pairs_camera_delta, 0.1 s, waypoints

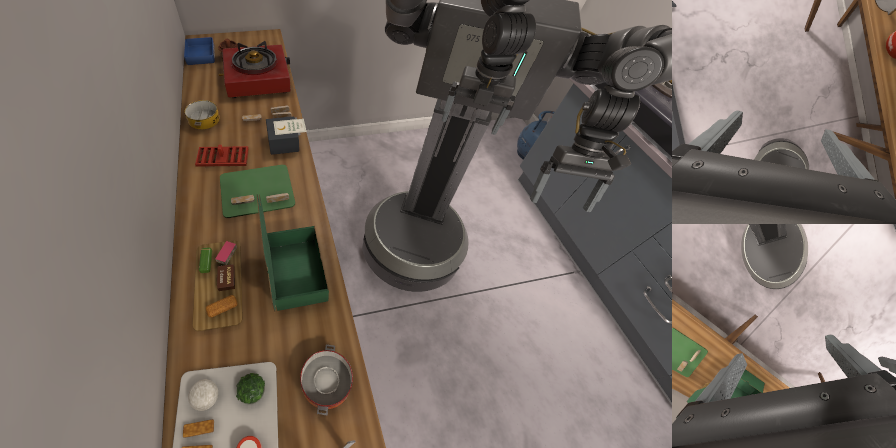R 326 -248 847, -4 58 81, 94 30 -17, 110. L 524 -53 810, -11 84 54, -98 -18 8, 110. Base. Camera 931, 4 -58 -82

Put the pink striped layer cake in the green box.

R: position x=-1 y=+4 z=-1 rotation rx=+0.2 ry=+0.1 rz=-0.1 | L: position x=-2 y=+4 z=-1 rotation rx=+0.1 ry=-0.1 rz=-0.1 | base forward=+26 left=+0 turn_left=+0.0
